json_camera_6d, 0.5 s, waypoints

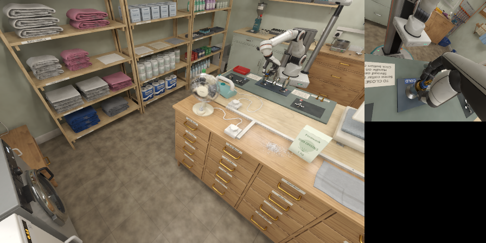R 791 -442 1547, -3 74 67, 98 -11 16, 34, tips 21 39 176, 34 94 178, 9 94 178, -14 57 94, -31 55 84. Base. Camera 1662, 2 -75 -66
{"arm": {"position": [0.791, -0.442, 1.547], "rotation": [-0.189, -0.661, 0.726, 0.981, -0.106, 0.160], "gripper": 0.034, "thumb": [0.021, 0.039, 0.176], "index": [0.034, 0.094, 0.178], "middle": [0.009, 0.094, 0.178], "ring": [-0.014, 0.057, 0.094], "little": [-0.031, 0.055, 0.084]}, "base": [0.000, 0.000, 0.000]}

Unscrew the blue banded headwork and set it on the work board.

{"arm": {"position": [0.791, -0.443, 1.549], "rotation": [-0.191, -0.659, 0.727, 0.981, -0.107, 0.161], "gripper": 0.026, "thumb": [0.021, 0.039, 0.176], "index": [0.034, 0.093, 0.178], "middle": [0.009, 0.085, 0.178], "ring": [-0.014, 0.057, 0.094], "little": [-0.030, 0.055, 0.083]}, "base": [0.000, 0.000, 0.000]}
